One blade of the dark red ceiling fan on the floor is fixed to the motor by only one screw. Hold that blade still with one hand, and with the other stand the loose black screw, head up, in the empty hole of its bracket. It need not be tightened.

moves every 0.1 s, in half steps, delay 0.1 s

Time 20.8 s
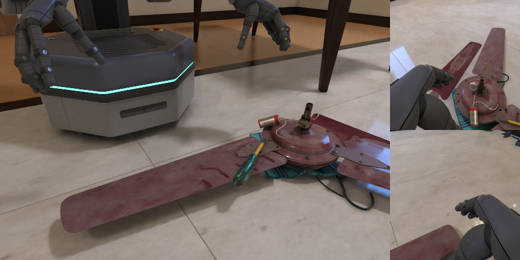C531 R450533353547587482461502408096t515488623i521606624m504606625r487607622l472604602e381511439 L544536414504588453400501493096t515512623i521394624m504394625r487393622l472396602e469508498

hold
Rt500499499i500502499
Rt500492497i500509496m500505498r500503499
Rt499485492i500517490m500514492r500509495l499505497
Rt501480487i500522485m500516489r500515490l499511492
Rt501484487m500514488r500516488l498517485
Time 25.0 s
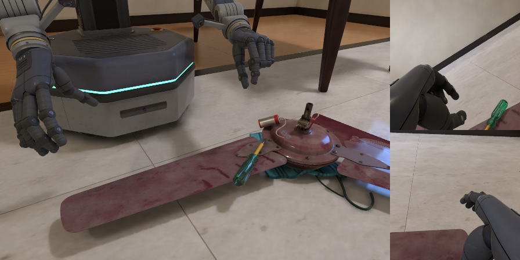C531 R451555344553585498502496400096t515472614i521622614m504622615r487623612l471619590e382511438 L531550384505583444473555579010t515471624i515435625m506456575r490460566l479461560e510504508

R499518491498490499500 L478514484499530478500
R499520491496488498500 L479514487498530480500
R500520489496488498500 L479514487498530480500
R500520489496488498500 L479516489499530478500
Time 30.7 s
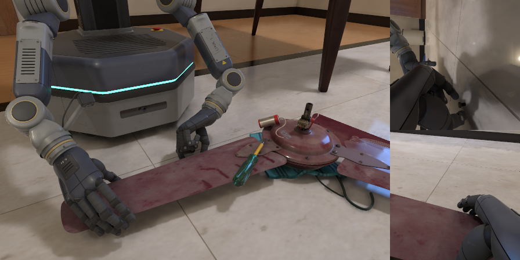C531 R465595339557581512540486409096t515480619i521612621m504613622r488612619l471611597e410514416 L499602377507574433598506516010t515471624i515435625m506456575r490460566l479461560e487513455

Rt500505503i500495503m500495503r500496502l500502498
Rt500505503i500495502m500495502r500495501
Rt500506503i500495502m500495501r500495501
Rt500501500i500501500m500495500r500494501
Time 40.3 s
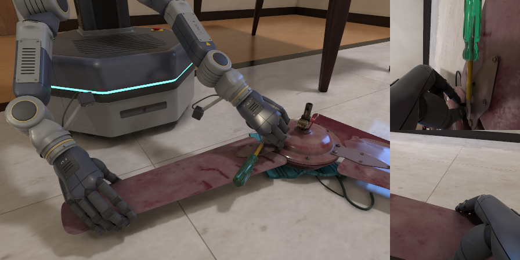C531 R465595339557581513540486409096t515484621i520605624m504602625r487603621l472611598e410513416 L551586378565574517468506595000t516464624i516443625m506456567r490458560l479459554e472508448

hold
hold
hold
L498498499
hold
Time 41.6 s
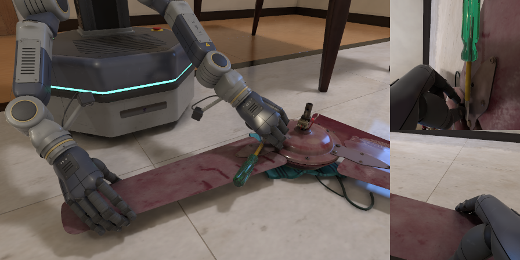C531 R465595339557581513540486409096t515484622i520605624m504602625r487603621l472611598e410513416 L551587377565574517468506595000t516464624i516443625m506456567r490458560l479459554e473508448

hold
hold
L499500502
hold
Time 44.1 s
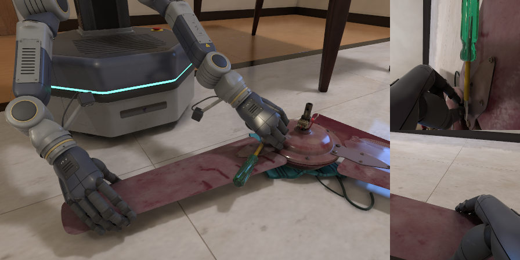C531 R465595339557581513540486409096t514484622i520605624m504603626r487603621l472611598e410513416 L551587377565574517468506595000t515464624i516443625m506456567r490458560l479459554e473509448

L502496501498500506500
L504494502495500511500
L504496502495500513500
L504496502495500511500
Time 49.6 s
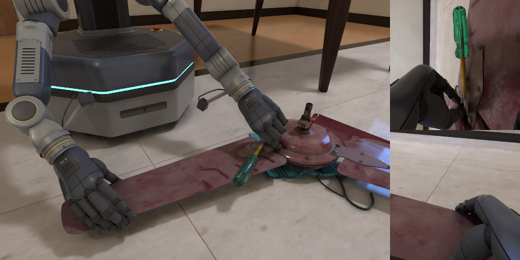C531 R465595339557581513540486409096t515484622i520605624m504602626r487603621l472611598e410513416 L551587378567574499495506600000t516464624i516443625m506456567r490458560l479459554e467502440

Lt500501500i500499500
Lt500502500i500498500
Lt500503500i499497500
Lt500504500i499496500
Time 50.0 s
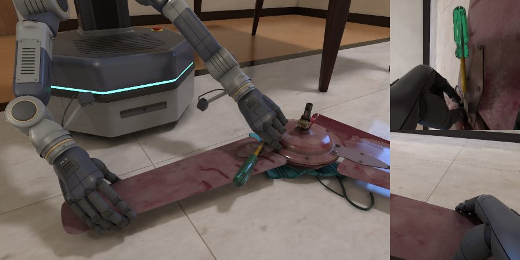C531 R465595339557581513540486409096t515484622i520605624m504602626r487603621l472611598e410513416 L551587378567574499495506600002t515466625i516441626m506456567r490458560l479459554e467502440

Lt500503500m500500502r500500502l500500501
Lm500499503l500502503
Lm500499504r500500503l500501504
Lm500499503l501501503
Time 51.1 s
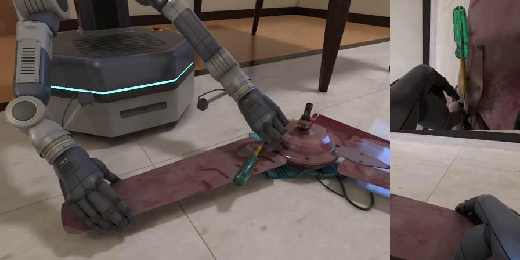C531 R465595339557581513540486409096t515484622i520605624m504602626r487603621l472611598e410513416 L551587378567574499495506600007t515469625i515437626m507456573r490459565l479461559e467502440

Rt500509503i500496501m500497500r500497501 L500484500
Rt500503501i500499500m500499500r500499500 L498482499m500501501
Rt500499500i500501500m500501500r500501500l500501499 L496480500
Rt500498499i500502499m500502500r500502500l500502498 L487470499
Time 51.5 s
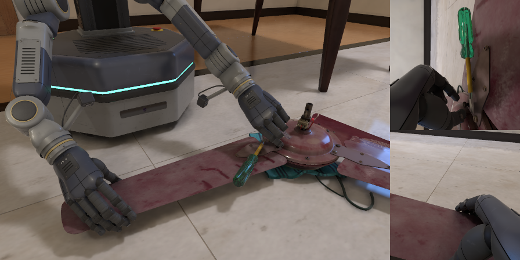C531 R465595339557581513540486409096t515483621i521605624m504603626r487603621l472611598e410513416 L550584378567574499495506600007t515469625i515437626m507457574r490460566l479461560e465501438

Rt500496498i500503498m500504499r500502500l500504497 L480458500
Rt500496497i500504497m500505498r500504499l500505496 L473450502
Rt500491494i500512492m500514492r500516491l499508492 L471448503
Rt500489492i500512493m500514492r501514492l499507492 L470446500
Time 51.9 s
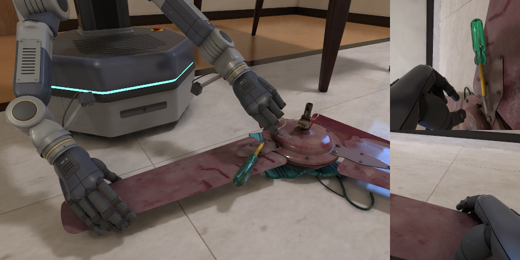C531 R465595339557581512540486409096t515478618i521609621m504608624r487608620l471616593e410513416 L546574378567574499495506600007t515469625i515437626m507457574r490460566l479461560e457494433

R498496499t500494495i500509495m500511494l499504496 L471446501
R488484497t500500499i500504498m500505497r500504497l500502498 L475454502
R477470497l500499501 L481466503
R475462498 L491480501
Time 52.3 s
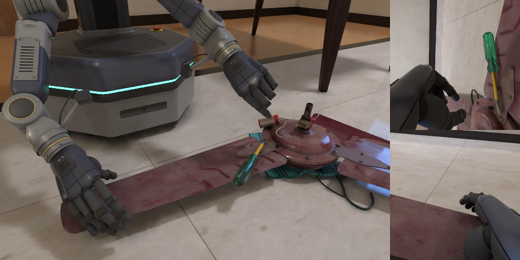C531 R463592339557581512539486409096t515471613i521621615m504621616r488621612l471620589e409514417 L540564378567574499495506600007t515469625i515437626m507457574r490460566l479461560e448483428

R476458501
R472450504 L500500500
R470440509
R472436514
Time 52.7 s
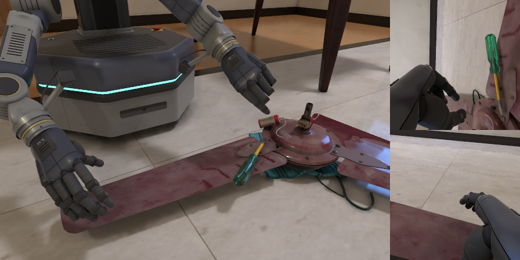C531 R457582339557581512539486409096t515472614i521621615m504622616r487622612l471619591e403515423 L539562378567574499495506600007t515469625i515437626m507457574r490460566l479461560e447480427

R472440514
R477452512
R483464508
R492480503
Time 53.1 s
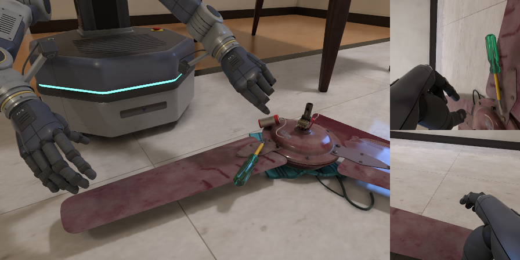C531 R452571342557581512539486409096t515472614i521621615m504622616r487622612l471619591e393514430 L539562378567574499495506600007t515469625i515437626m507457574r490460566l479461560e447480427

hold
hold
hold
hold
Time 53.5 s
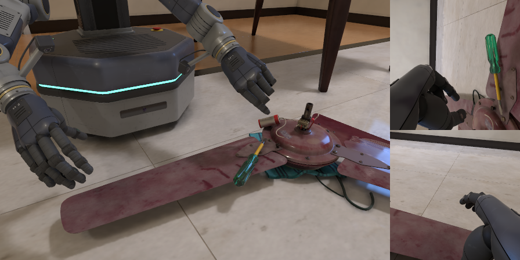C531 R451569342557581512540486409096t515472614i521621615m504622616r487622612l471619591e392514431 L539562378567574499495506600007t515469625i515437626m507457574r490460566l479461560e447480427

hold
hold
hold
hold
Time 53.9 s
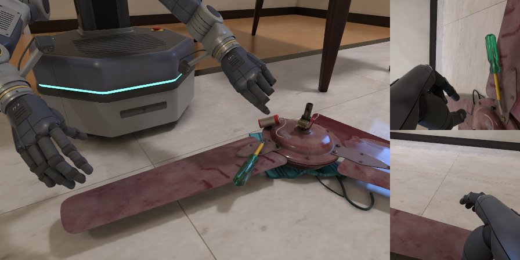C531 R451569342557581512539486409096t515472614i521621615m504622616r487622612l471619591e392514431 L539562378567574499495506600007t515469625i515437626m507457574r490460566l479461560e447480427

done
